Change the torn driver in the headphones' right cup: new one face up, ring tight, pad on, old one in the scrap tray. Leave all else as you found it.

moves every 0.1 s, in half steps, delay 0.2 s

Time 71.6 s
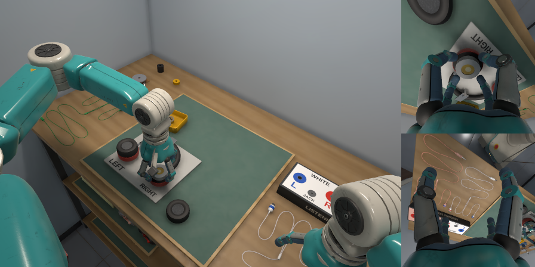C544 R551619290500600500442500582126t500427623i572500623m500572623r428500623e561576220 L479648367500600500430500428054t500534623i533500624m500467623r466500623e414592401

L498496499500404500500
L498498499502402501500
L500498500502402501500
L500496500500410500500
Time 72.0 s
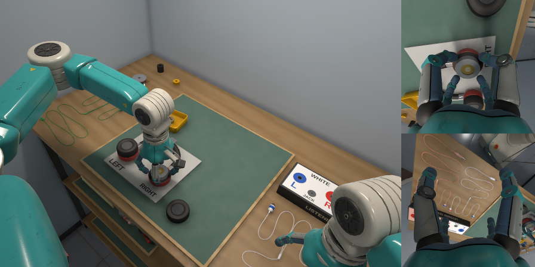C544 R551619290500600500442500582126t500427623i572500623m500572623r428500623e562576220 L479648367500600500505500400054t500534623i533500624m500467623r466500623e414591401

L498496499500444500500
L498498499500480500500
hold
Lt500495500i495500500m500503501r505500500
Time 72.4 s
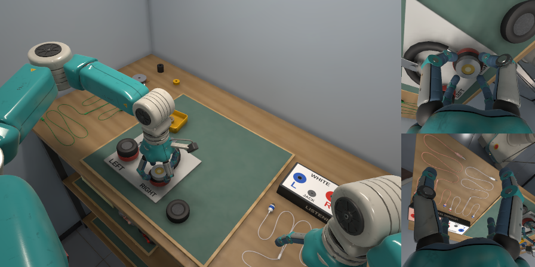C544 R551619290500600500442500582126t500427623i572500623m500572623r428500623e562576220 L479648367500600500562500421054t500534623i533500624m500467623r466500623e415592401

Lt500487500i488500500m500511501r513500500
Lm500512500
Lt500494498i491500497m500509497r509500497
Lt500487493i480500490m500519491r519500491
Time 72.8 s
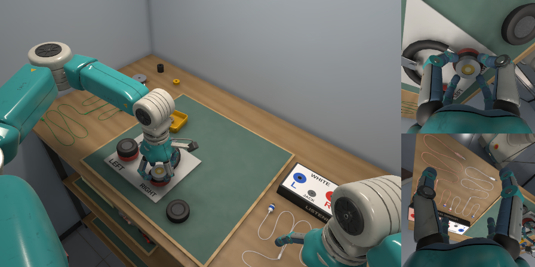C544 R551619290500600500442500582126t500427623i572500623m500572623r428500623e562576220 L479648367500600500563500422046t500529624i530500624m500469624r470500624e415592401

Lt500479488i469500482m500530483r530500483
Lt500478488i468500482m500531483r531500482
Lt500479489i470500483m500530484r530500483
Lr530500484
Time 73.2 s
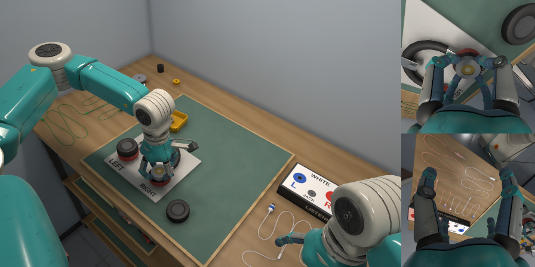C544 R551620291500600500442500582126t500427623i572500623m500572623r428500623e562577220 L479648367500600500563500422040t500526623i526500623m500473623r473500623e415592401

Lt500479490
hold
L498494499501506498500
L496494498501540498500
L496494498500576500500e501494498
L497494496500594500500
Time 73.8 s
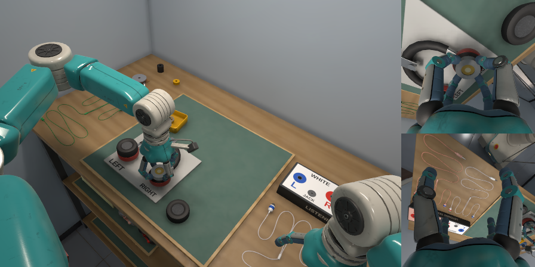C544 R551619291500600500442500582126t500427623i572500623m500572623r428500623e562576221 L479648367500600500561500421039t500526622i526500623m500473623r474500623e414592401

L497496496500596500500
L497494496500596500500
L497494496500596500500
L496494498500596500500
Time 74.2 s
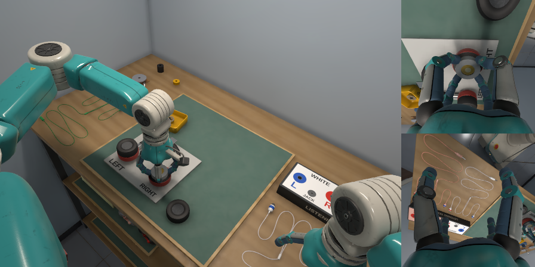C544 R551619291500600500442500582126t500427623i572500623m500572623r428500623e561576220 L479648367500600500502500400039t500526622i526500623m500473623r474500623e414592401

L496494498500598500500
L495494497500598500500
L495494497500596500500
L495494497499596502500e503494499
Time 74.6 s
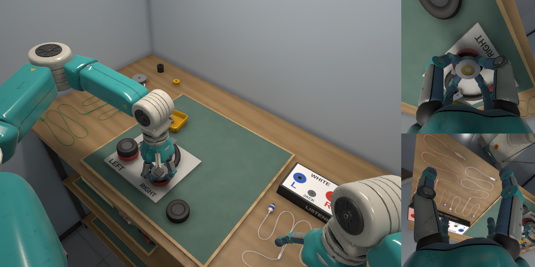C544 R551620291500600500442500582126t500427623i572500623m500572623r428500623e561576220 L479648367500600500434500424039t500526622i526500623m500473623r474500623e414592401

L495494497499590502500
L495494497500556500500
L495494497500522500500
hold
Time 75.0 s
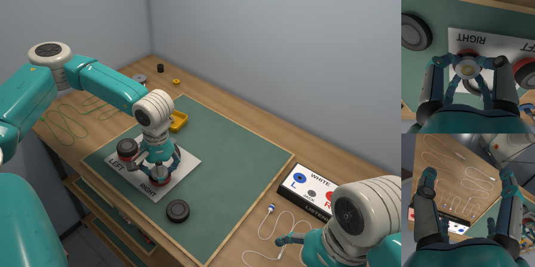C544 R551620291500600500442500582126t500427623i572500623m500572623r428500623e561576220 L479648367500600500401500485039t500526622i526500623m500473623r474500623e414592401

hold
Lt500485493i476500489m500524489r523500489
Lt500495498i491500497m500509497r508500497
Lt500501500i501500500m500499500r499500500
Lt500502500i502500500m500498500r498500500
Lt500503500i503500500m500498500r498500500
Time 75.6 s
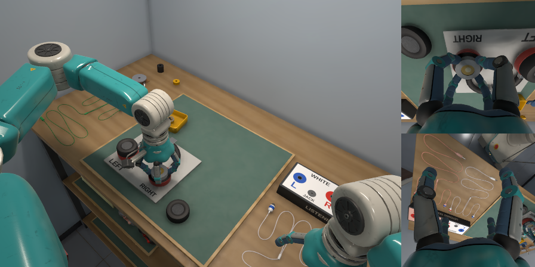C544 R551619291500600500442500582126t500427623i572500623m500572623r428500623e561576220 L479648367500600500400500493040t500526622i526500623m500472623r473500623e414592401

Lt500504500i504500500m500498500r497500500
Lt500505501i505500500m500496500r495500500
Lt500505501r496500500
Li503500500m500498500
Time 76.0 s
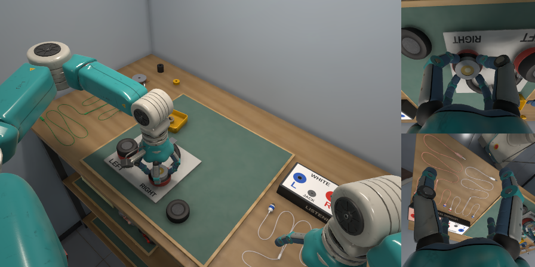C544 R551619290500600500442500582126t500427623i572500623m500572623r428500623e561576220 L478648367500600500400500494047t500529622i530500623m500468623r470500623e414592401

Lt500502500
hold
L500492500
L498486499
L498478499
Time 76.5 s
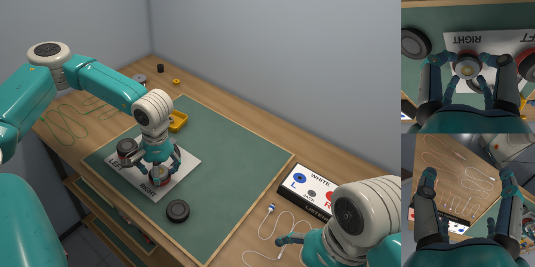C544 R551619290500600500442500582126t500427623i572500623m500572623r428500623e561576220 L478648367500600500400500494055t500534623i534500623m500466623r466500623e414592401

L500474496500498500500t500504500i504500500m500496500r496500500
L509472482500494500500t500511500i511500500m500490500r489500500
L520474465500488500500m500490500r490500500
L535488441500480500500
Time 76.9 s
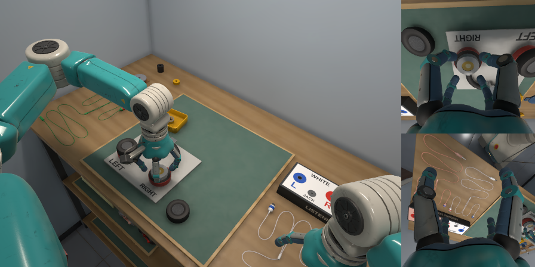C544 R551619290500600500442500582126t500427623i572500623m500572623r428500623e562576220 L478643366500600500400500493058t500536623i535500623m500464623r464500623e414590401

L544502423500476500500
L544512423500476500500
L538516434500476500500e574512475
L527516451500478500500
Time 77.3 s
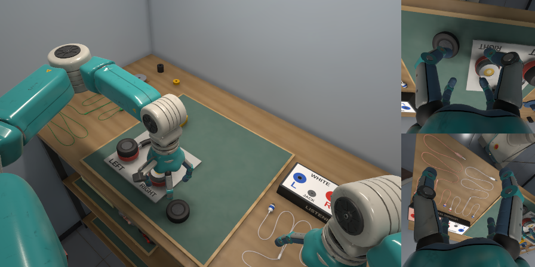C544 R551619290500600500442500582126t500427623i572500623m500572623r428500623e561576220 L487642353500600500402500478075t500545623i544500623m500456623r456500623e427591398

L517510466501484498500
L509504482499492497500
L501500494
hold
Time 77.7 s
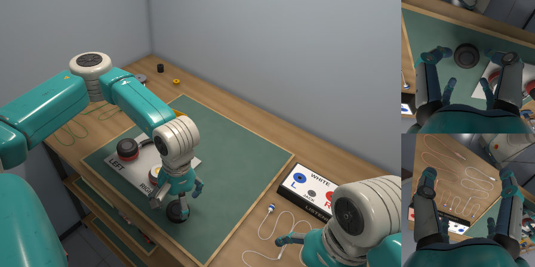C544 R551619290500600500442500582126t500427623i572500623m500572623r428500623e561576220 L492646343500600500406500465076t500545623i545500623m500456623r456500623e440593394

L498498499500500500500
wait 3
L498502499t500496500i495500500m500505500r505500500
L498508499t500486498i481500497m500519497r519500497
L499516497t500494499i491500499m500509499r509500499
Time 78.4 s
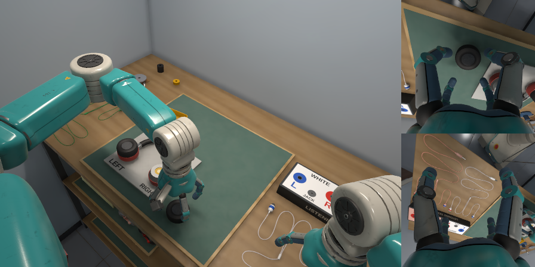C544 R551619290500600500442500582126t500427623i572500623m500572623r428500623e561576220 L492646343500600500407500464076t500545623i545500623m500456623r456500623e440594394

L499522497t500502500i503500500m500497500r497500500
L498530499
L496536498
L498528499
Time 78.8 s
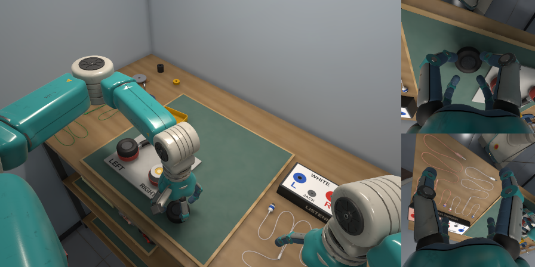C544 R551619290500600500442500582126t500427623i572500623m500572623r428500623e561576220 L493650343500600500407500464059t500538622i535500622m500465622r466500622e440596393

L498514499
L498504499
hold
hold
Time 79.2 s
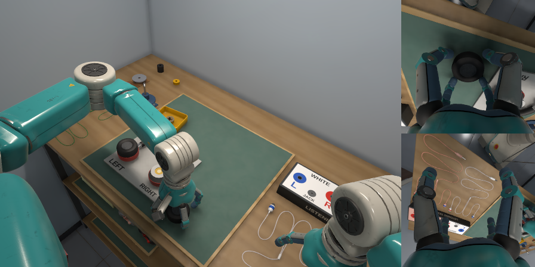C544 R551619290500600500442500582126t500427623i572500623m500572623r428500623e562576220 L492656343500600500407500464070t500542623i542500623m500458623r458500623e440600393

Lt500492500i492500500m500508500r508500500
Lt500488500i488500500m500512500r512500500
Lt500488500i488500500m500512500r512500500
Lt500497499i496500499m500505499r504500499
Lt500488496i482500494m500519493r518500494
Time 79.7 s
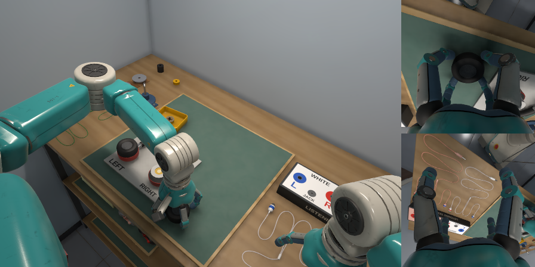C544 R551619290500600500442500582126t500427623i572500623m500572623r428500623e562576220 L492656343500600500407500464059t500536623i537500623m500463623r463500623e440600393

Lt500477490i468500485m500534484r532500485
Lt500472487i462500480m500539479r538500480
Lt500473488i463500482m500537481r537500481
hold
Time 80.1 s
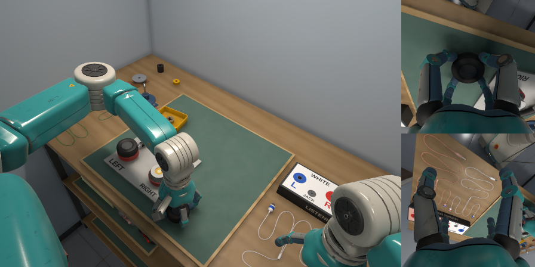C544 R551619290500600500442500582126t500427623i572500623m500572623r428500623e562576220 L492656343500600500407500464054t500534623i534500622m500466623r466500623e440600393

hold
hold
hold
L498498499
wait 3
L498492499
L498486499
L500478500
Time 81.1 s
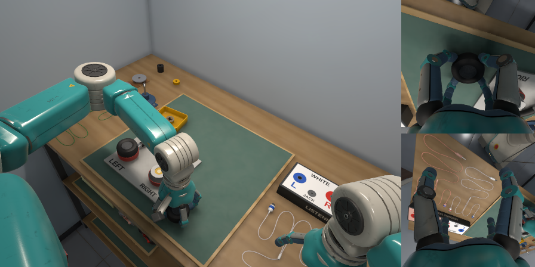C544 R551619290500600500442500582126t500427623i572500623m500572623r428500623e562576220 L492656343500600500407500464053t500532622i533500622m500467622r467500622e440600393

L497470501
L493462510
L486458522
L473458544
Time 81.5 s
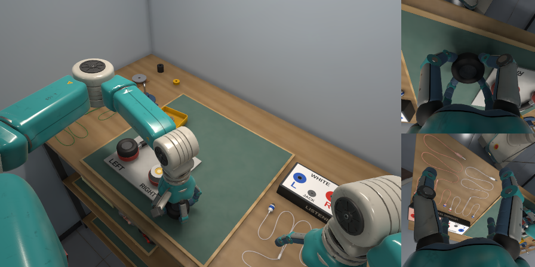C544 R551619290500600500442500582126t500427623i572500623m500572623r428500623e562576220 L492651343500600500407500464053t500532622i533500622m500467622r467500622e440598394

L461460563
L456468572
L458478573
L463490564
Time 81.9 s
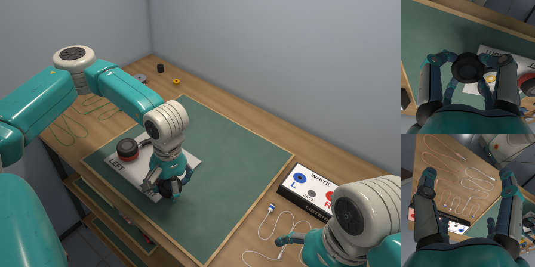C544 R551619291500600500442500582126t500427623i572500623m500572623r428500623e561576220 L486643355500600500407500464053t500532622i533500622m500467622r467500622e430592398

L471500548
L483512525
L494522508
L498524499
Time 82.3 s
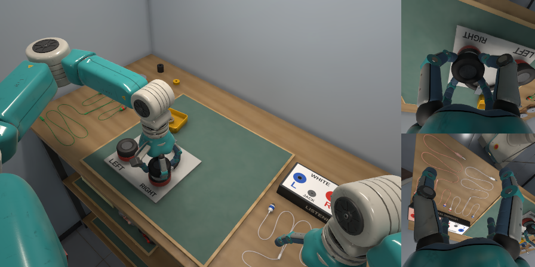C544 R551619291500600500442500582126t500427623i572500623m500572623r428500623e562576220 L479642367500600500407500464053t500532622i533500622m500467622r467500622e415589401

L499520497
L499514497
L498510499
L498506499
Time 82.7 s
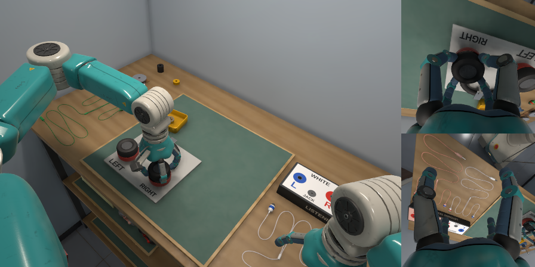C544 R551619290500600500442500582126t500427623i572500623m500572623r428500623e562576220 L478647367500600500407500464053t500532622i533500622m500467622r467500622e414591401

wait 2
L498508499
L498514499
L498520499
L498524499
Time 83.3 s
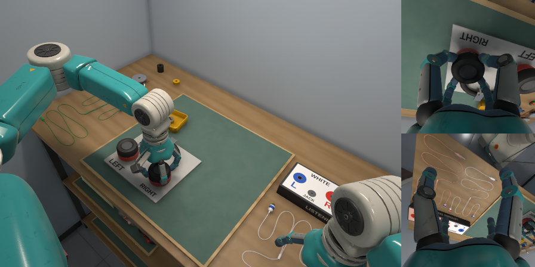C544 R551619290500600500442500582126t500427623i572500623m500572623r428500623e562576220 L479648367500600500407500464052t500532622i533500622m500467622r467500622e414592401

L497524501
L497524501
hold
hold
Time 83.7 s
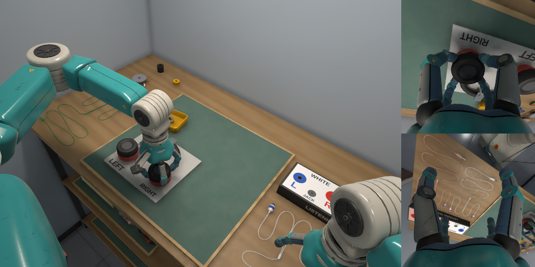C544 R551619290500600500442500582126t500427623i572500623m500572623r428500623e562576220 L479648367501600500407501464052t500532622i533500622m500467622r467500622e414592401

L497512501
L497502501
L497498501
L497494501
hold
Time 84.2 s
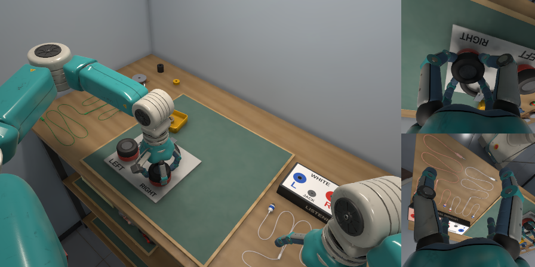C544 R551620290500600500442500582126t500427623i572500623m500572623r428500623e562576220 L479648367500600500407500464052t500532622i533500622m500467622r467500622e414592401

hold
Lt500486495i480500493m500521493r520500493
L497496501t500499500i499500500m500501500r501500500
Lt500501500i501500500m500499500r499500500
L498496499t500502500i502500500m500498500r498500500
L498488499t500503500i503500500m500497500r497500500
L498478499t500507500i506500500m500494500r493500500e497482501
L498464499i506500500m500494500
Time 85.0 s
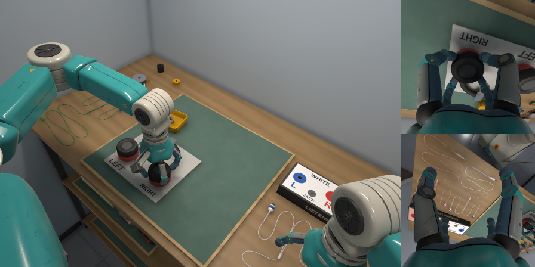C544 R551619290500600500442500582126t500427623i572500623m500572623r428500623e561576220 L479648367500600500407500464058t500535622i536500622m500464623r465500622e414592401

L498454499i504500501m500496501r495500501
L496448503t500510501i510500501m500490501r489500501
L493446510t500515501i515500501m500485501r484500501
L485444521i513500500m500487500
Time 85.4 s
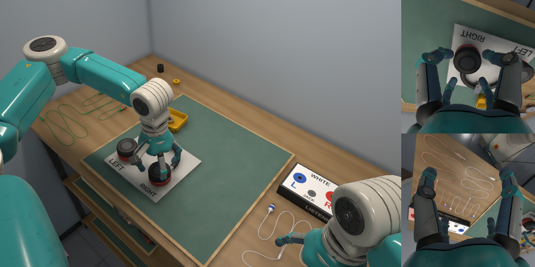C544 R551619290500600500442500582126t500427623i572500623m500572623r428500623e562576220 L478640368500600500407500464070t500542622i542500623m500458623r458500623e414588401

L476444533
L469450543
L465456547t500501500
L466466545
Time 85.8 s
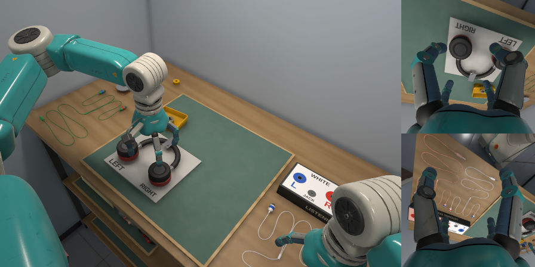C544 R551619290500600500442500582126t500427623i572500623m500572623r428500623e562576220 L475628373500600500407500464098t500556623i555500623m500445624r444500624e409582400

L469472543i501500500
L476478533
L485484521
hold
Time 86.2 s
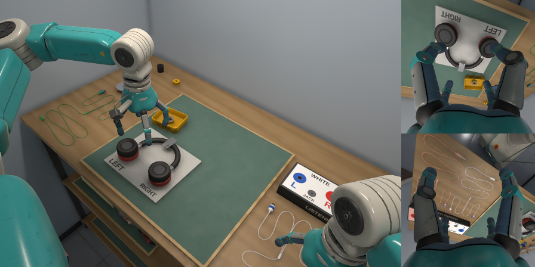C544 R551619290500600500442500582126t500427623i572500623m500572623r428500623e562576220 L468621383500600500407500464099t500556624i556500623m500444623r443500624e398578399

L497496501
hold
hold
hold
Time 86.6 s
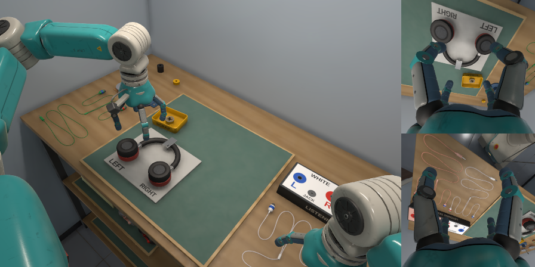C544 R551619290500600500442500582126t500427623i572500623m500572623r428500623e562576220 L466620385500600500407500464099t500556624i556500623m500444623r443500624e396578399

hold
hold
hold
hold
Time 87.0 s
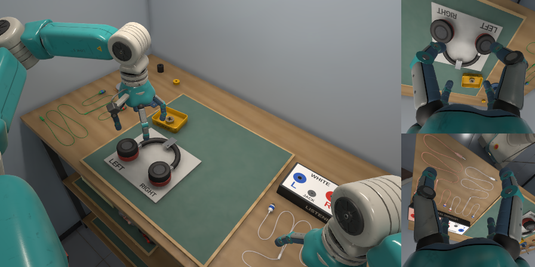C544 R551619290500600500442500582126t500427623i572500623m500572623r428500623e562576221 L466620385500600500407500464099t500556624i556500623m500444623r443500624e396578399

hold
hold
hold
hold
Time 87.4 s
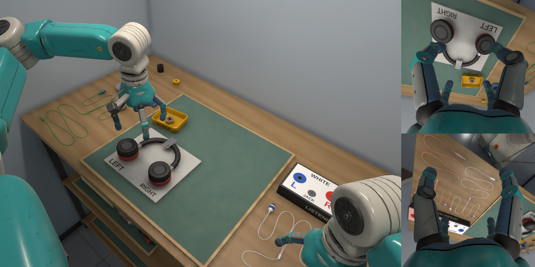C544 R551619290500600500442500582126t500427623i572500623m500572623r428500623e562576221 L467620385500600500407500464099t500556624i556500623m500444623r443500624e396578399

done
